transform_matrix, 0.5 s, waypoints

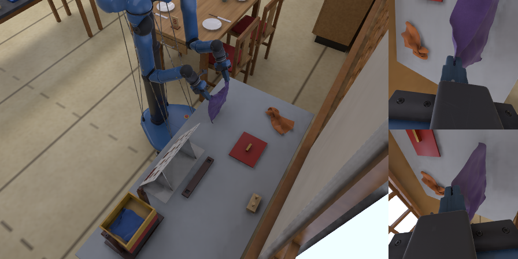R 470 -157 258, 57 18 -80, -82 2 -57, 2. L 491 40 257, 51 -17 -84, -86 -3 -52, 2. Base. Camera 1024 -1156 1531, -32 48 -82, 84 55 0
right matrix: 0.085 -0.820 0.567 0.470 -0.983 0.023 0.180 -0.157 -0.160 -0.572 -0.804 0.258; gripper: 0.002
left matrix: -0.063 -0.856 0.513 0.491 -0.985 -0.030 -0.171 0.040 0.161 -0.516 -0.841 0.257; gripper: 0.002
base: 0.000 0.000 0.000

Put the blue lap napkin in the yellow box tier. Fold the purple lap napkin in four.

right matrix: -0.007 -0.807 0.590 0.472 -0.978 0.129 0.164 -0.191 -0.208 -0.576 -0.790 0.286; gripper: 0.000
left matrix: -0.010 -0.813 0.582 0.475 -0.978 -0.113 -0.175 0.019 0.208 -0.571 -0.794 0.285; gripper: 0.000
